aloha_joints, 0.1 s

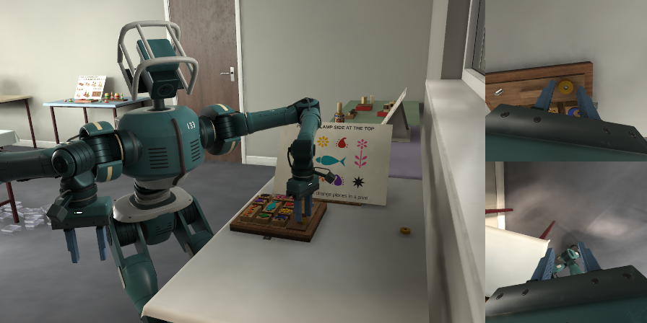R joints 110 69 -99 102 -81 99 -118, 430 -371 168, -1 0 -100, -50 -87 1, 46. L joints 108 59 -115 113 -85 78 -117, 418 266 62, 0 0 -100, 20 -98 0, 42. Torso joints 261. Base. Camera 1231 -543 580, -78 56 -29, 60 80 -4
[1.883, 1.024, -2.006, 1.977, -1.491, 1.356, -2.034, 0.38, 1.928, 1.211, -1.725, 1.773, -1.412, 1.730, -2.059, 0.42, 0.261, 0.000, 0.000, 0.000]

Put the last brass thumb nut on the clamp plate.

[1.929, 1.038, -1.972, 1.975, -1.443, 1.421, -2.052, 0.38, 1.928, 1.211, -1.725, 1.774, -1.412, 1.730, -2.059, 0.42, 0.261, 0.000, 0.000, 0.000]
